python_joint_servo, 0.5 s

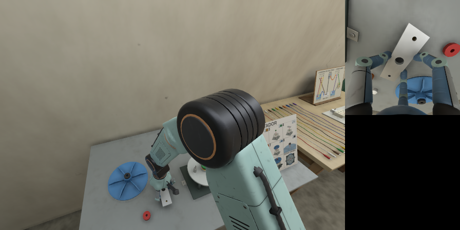R joints -29 31 117 -9 26 -64, 363 216 32, 1 0 -100, -20 98 0, 50, tips 0 -35 148, 26 19 146, -26 19 147. Torso joints 278. Base. Camera 58 200 721, 79 -9 -61, -12 -99 0
arm.servo_j([-0.511, 0.534, 2.037, -0.161, 0.451, -1.118])
arm.gripper.move(0.050)
arm.move_thumb(0.000, -0.035, 0.148)
arm.move_index(0.026, 0.019, 0.146)
arm.move_middle(-0.026, 0.019, 0.147)
torso.move(0.278)
base.move(0.000, 0.000, 0.000)

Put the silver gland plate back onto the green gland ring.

arm.servo_j([-0.512, 0.515, 2.039, -0.155, 0.466, -1.123])
arm.gripper.move(0.036)
arm.move_thumb(0.000, -0.008, 0.137)
arm.move_index(0.020, 0.002, 0.141)
arm.move_middle(-0.021, 0.002, 0.142)
